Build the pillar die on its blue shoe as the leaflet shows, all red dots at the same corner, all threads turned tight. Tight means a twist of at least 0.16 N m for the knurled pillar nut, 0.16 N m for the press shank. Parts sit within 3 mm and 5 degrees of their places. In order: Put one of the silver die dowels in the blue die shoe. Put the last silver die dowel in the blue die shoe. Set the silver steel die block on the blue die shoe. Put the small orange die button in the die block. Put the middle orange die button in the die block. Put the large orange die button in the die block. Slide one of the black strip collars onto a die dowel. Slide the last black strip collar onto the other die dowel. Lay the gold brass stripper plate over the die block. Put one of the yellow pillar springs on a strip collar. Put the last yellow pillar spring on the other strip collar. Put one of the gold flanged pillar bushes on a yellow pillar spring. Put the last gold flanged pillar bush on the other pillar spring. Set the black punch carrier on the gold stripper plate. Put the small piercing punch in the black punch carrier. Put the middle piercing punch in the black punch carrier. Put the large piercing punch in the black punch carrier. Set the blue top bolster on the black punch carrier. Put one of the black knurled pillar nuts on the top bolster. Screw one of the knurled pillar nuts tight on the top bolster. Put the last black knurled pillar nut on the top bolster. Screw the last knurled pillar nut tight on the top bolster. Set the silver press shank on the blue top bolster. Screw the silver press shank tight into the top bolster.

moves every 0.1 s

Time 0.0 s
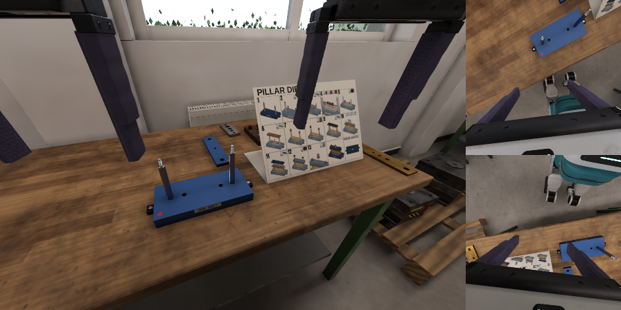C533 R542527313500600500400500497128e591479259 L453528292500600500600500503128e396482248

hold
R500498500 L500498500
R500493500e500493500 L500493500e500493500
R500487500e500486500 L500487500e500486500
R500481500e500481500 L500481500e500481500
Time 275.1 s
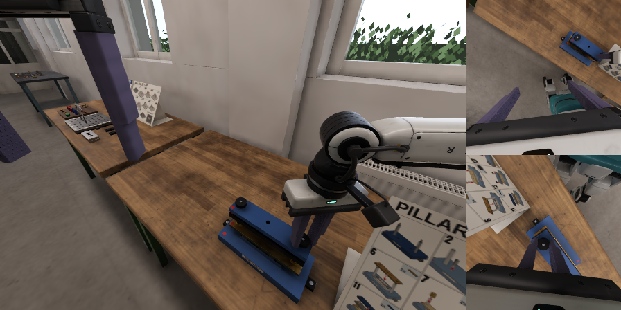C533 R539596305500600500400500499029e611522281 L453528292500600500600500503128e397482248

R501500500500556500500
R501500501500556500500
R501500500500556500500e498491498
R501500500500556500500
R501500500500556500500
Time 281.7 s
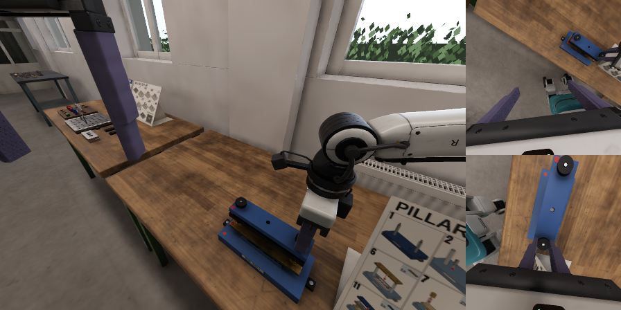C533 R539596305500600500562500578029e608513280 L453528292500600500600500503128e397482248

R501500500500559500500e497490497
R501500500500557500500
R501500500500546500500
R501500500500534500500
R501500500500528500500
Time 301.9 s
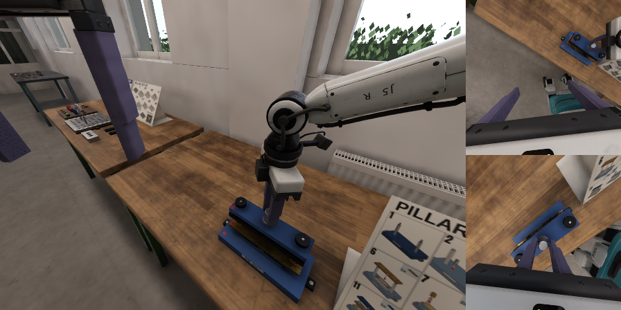C533 R522591319500600500508500400033e582494284 L453528292500600500600500503128e397482248

R500500500500496500500
R500500500500477500500
R500500500500456500500
R500500500500446500500
R500501500500444500500
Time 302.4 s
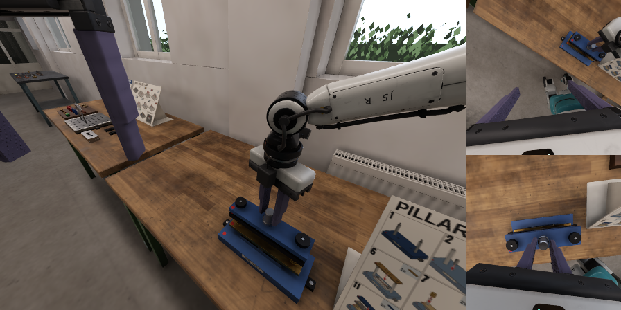C533 R522591319500600500567500426033e585499286 L453528292500600500600500503128e396482248

R500501500500444500500
R500500500500444500500e506511505
R500500500500444500500
R500500500500444500500
R500500500500444500500
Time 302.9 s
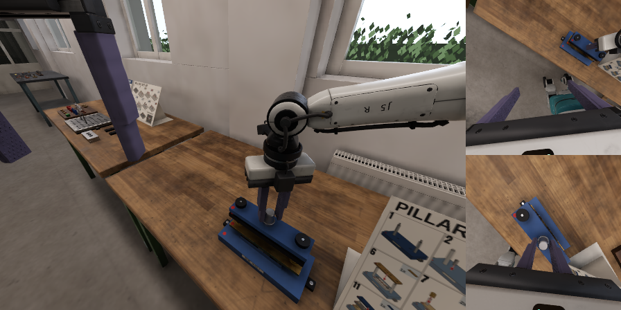C533 R522592319500600500597500522033e588507289 L453528292500600500600500503128e396482248

R500500500500444500500
R500500500500444500500e503509503
R500500500500444500500
R500500500500445500500
R501501500499445500500
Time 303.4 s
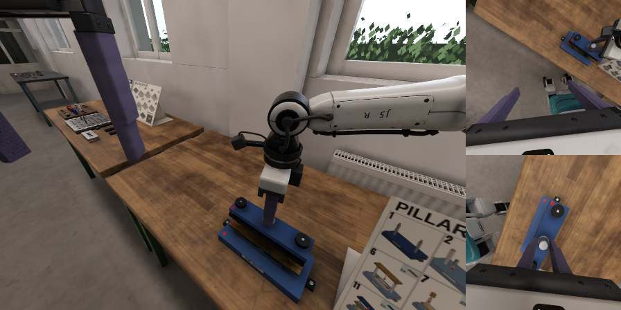C533 R522592319500600500529500596033e591513291 L453528292500600500600500503128e396482248

R500500500499444500500e502508502
R500500500500444500500
R499500500500444500500
R500500500500444500500
R500500500500444500500e501507502
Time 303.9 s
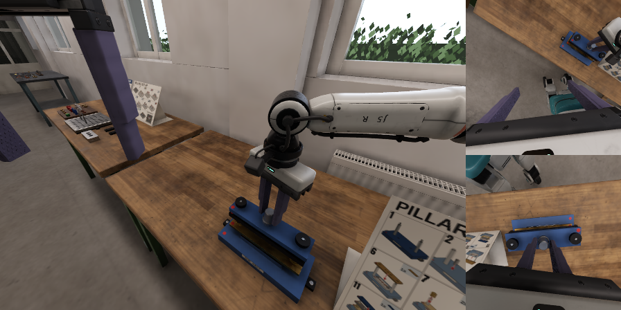C533 R522591319500600500431500572033e592518292 L453528292500600500600500503128e397482248

R500500500500444500500
R500500500500444500500
R500500500500444500500e500506502
R501500500500444500500
R500500500500444500500
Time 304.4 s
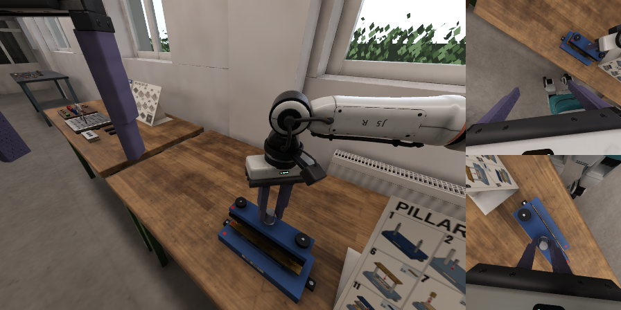C533 R522591319500600500401500485033e593522293 L453528292500600500600500503128e397482248

R500501500500444499500
R500501500500448499467e498504502
R500500500500468500500
R500499500500489500500
R500500500500498500500
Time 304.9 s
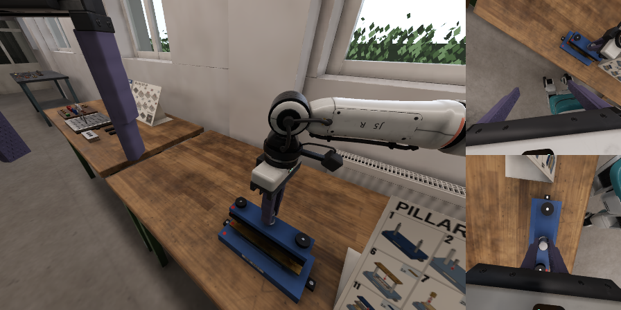C533 R522592319500600500435500424024e593524294 L453528292500600500600500503128e397482248

hold
hold
R500500500500524500500
R500500500500547500500
R500500500500555500500e499491498
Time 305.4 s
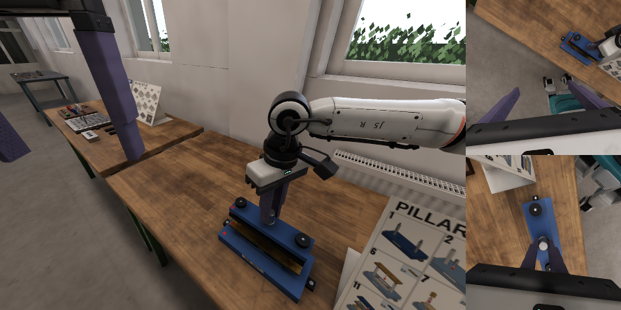C533 R522592319500600500409500460024e593524294 L453528292500600500600500503128e397482248

R500500500500556500500
R500500500500557500500
R500500500500556500500
R501500500500556500500e498491498
R501500500500556500500
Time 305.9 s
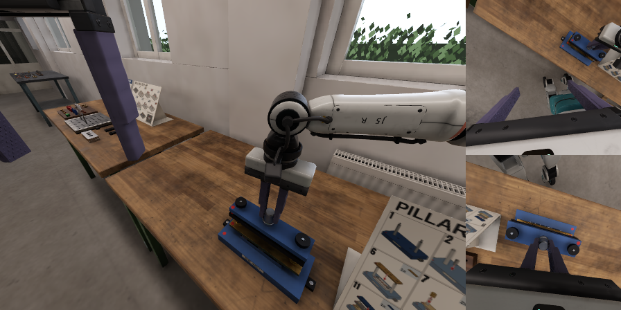C533 R522592319500600499420500560024e592519293 L453528292500600500600500503128e397482248

R501500500500556500500
R501500500500556500500
R501500500500556500500e497489497
R501500500500556499500
R501500500501556499500
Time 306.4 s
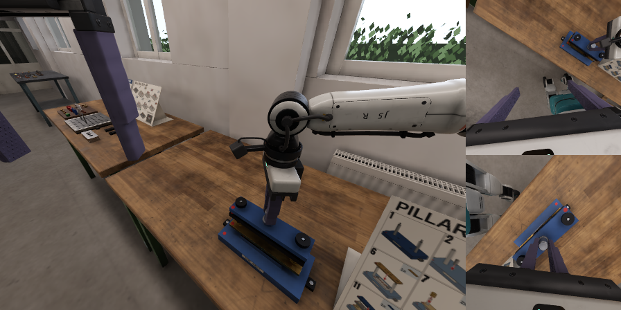C533 R522592319500600500513500599024e591514291 L453528292500600500600500503128e397482248

R501500500500557499500
R501500500500557499500e496488497
R501500500500556499500
R501500500500556499500
R501500500500556499500
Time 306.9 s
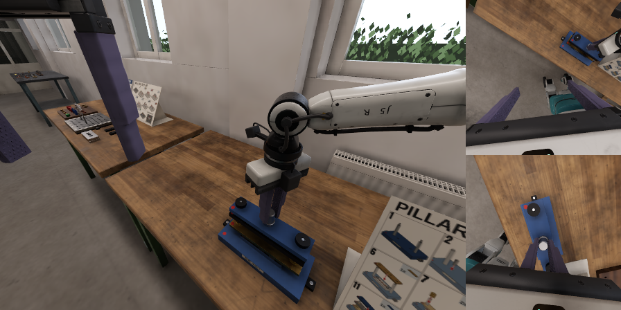C533 R522592319500600500589500546024e590509290 L453528292500600500600500503128e397482248

R501500500500556499500e494486495
R501500499500556499500
R500500499500556499500
R500500500500556499500
R500500500500556500500e491485494
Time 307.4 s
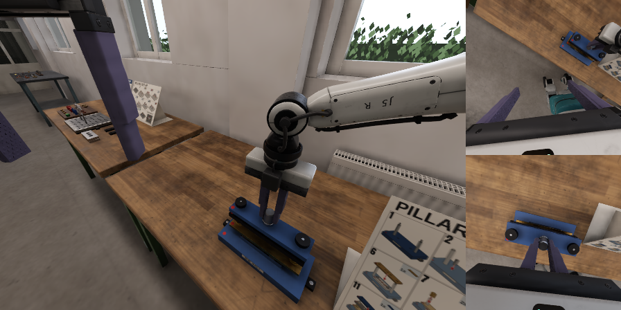C533 R522592319500600500578500437024e587503287 L453528292500600500600500503128e396482248

R500500500500556500500
R500500500500556499500
R500500500500552500510
R500500500500533500509
hold
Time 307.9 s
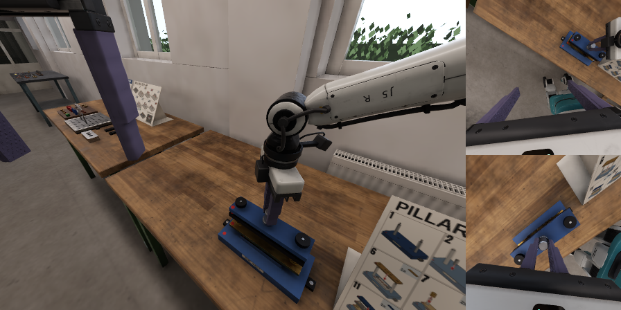C533 R522592319500600500508500400024e582496284 L453528292500600500600500503128e397482248

hold
hold
hold
R500500500500496500500
R500500500500477500500
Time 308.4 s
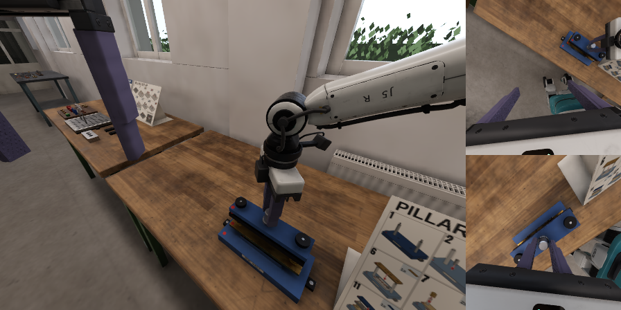C533 R522592319500600500514500401033e582496284 L453528292500600500600500503128e397482248

R500500500499456500500
R501500500499446500500e508513506
R500500500500444500500
R500500500500444500500
R500500500500444500500
